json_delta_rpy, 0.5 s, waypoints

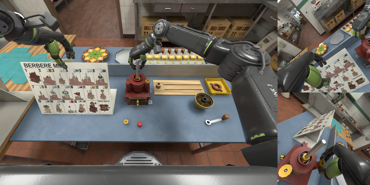R 565 9 202, 1 0 -100, 10 100 0, 19, tips 15 28 124, 24 62 126, 6 61 125, -10 43 56, -22 42 50. L 443 275 342, 0 0 -100, -100 0 0, 42, tips 15 -18 125, 24 -75 126, 6 -75 125, -9 -40 66, -21 -39 60. Base. Head 0 54. Camera 97 2 617, 58 0 -81, 0 -100 0

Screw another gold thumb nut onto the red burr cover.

{"right": {"position": {"x": 0.2, "y": 0.8, "z": -2.7}, "rotation": {"roll": 0.0, "pitch": -0.1, "yaw": 0.0}, "grip": 0.05, "thumb": {"thumb_x": 0.9, "thumb_y": 14.0, "thumb_z": -3.6}, "index": {"index_x": -1.2, "index_y": -7.5, "index_z": -2.2}, "middle": {"middle_x": -0.3, "middle_y": -7.5, "middle_z": -2.9}, "ring": {"ring_x": -0.1, "ring_y": 0.2, "ring_z": -0.1}, "little": {"little_x": 0.6, "little_y": -0.5, "little_z": 0.3}}, "left": {"position": {"x": -0.1, "y": 0.0, "z": 0.0}, "thumb": {"thumb_x": -0.3, "thumb_y": -0.6, "thumb_z": -0.4}, "index": {"index_x": 0.0, "index_y": 0.2, "index_z": 0.0}, "middle": {"middle_x": 0.0, "middle_y": -0.2, "middle_z": 0.0}, "ring": {"ring_x": -0.1, "ring_y": -0.4, "ring_z": 0.0}, "little": {"little_x": 0.2, "little_y": 0.1, "little_z": 0.0}}, "base": {"forward": 0.1, "left": 0.2, "turn_left": 0.0}}
